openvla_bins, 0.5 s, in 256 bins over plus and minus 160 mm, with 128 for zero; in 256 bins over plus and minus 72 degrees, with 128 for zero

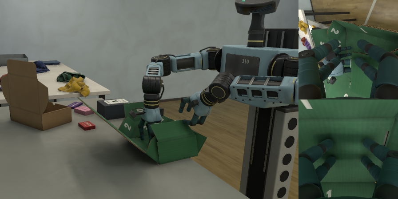R 5 158 1081, -3 97 24, -46 -22 86, 51, tips 18 -33 131, 19 33 131, -19 33 131, -19 -33 131. L 143 59 1018, -38 46 81, 28 89 -37, 30, tips 19 23 131, 19 -23 131, -19 -23 131, -19 20 130. Base. Camera 1210, 2 -97 -24

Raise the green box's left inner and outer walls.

128 128 128 128 128 128 109 128 129 129 128 128 128 128 128 128 128 128 128 127 128 129 128 128 127 69 128 128 128 128 128 128 128 128 128 128 129 128 128 128 128
